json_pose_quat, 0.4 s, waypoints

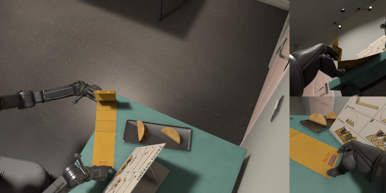R 651 64 12, -7 41 -91, 98 17 0, 43, tips 15 1 105, 14 76 106, 5 37 61, -8 34 54, -18 33 49. L 551 410 11, 85 -53 0, 0 0 -100, 40, tips 13 -13 104, 17 -66 105, 3 -66 105, -10 -66 102, -23 -68 92. Base. Camera 931 -433 1592, -8 49 -87, 99 17 0
{"right": {"position": [0.651, 0.064, 0.012], "rotation": [0.163, -0.628, -0.749, -0.136], "gripper": 0.043, "thumb": [0.015, 0.001, 0.105], "index": [0.014, 0.076, 0.106], "middle": [0.005, 0.037, 0.061], "ring": [-0.008, 0.034, 0.054], "little": [-0.018, 0.033, 0.049]}, "left": {"position": [0.551, 0.410, 0.011], "rotation": [0.343, -0.343, 0.619, -0.618], "gripper": 0.040, "thumb": [0.013, -0.013, 0.104], "index": [0.017, -0.066, 0.105], "middle": [0.003, -0.066, 0.105], "ring": [-0.010, -0.066, 0.102], "little": [-0.023, -0.068, 0.092]}, "base": [0.000, 0.000, 0.000]}

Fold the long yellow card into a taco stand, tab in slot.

{"right": {"position": [0.652, 0.065, 0.001], "rotation": [0.166, -0.630, -0.747, -0.128], "gripper": 0.039, "thumb": [0.013, 0.004, 0.105], "index": [0.012, 0.075, 0.106], "middle": [0.005, 0.037, 0.062], "ring": [-0.008, 0.034, 0.055], "little": [-0.018, 0.033, 0.050]}, "left": {"position": [0.554, 0.397, 0.003], "rotation": [0.315, -0.322, 0.632, -0.630], "little": [-0.023, -0.068, 0.091]}}
